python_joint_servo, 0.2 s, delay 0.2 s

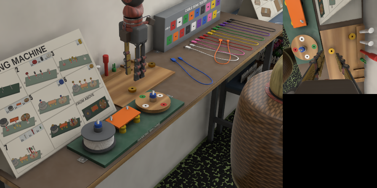R joints -8 17 30 96 -1 37 -71, 571 78 95, 0 -1 -100, 99 -17 0, 41. Torso joints 257. Base. Camera -178 1136 761, 48 -71 -51, -83 -56 0
arm.servo_j([-0.145, 0.290, 0.515, 1.679, -0.009, 0.650, -1.245])
arm.gripper.move(0.041)
torso.move(0.257)
base.move(0.000, 0.000, 0.000)

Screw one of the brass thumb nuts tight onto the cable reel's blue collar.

arm.servo_j([-0.137, 0.338, 0.531, 1.651, -0.004, 0.612, -1.250])
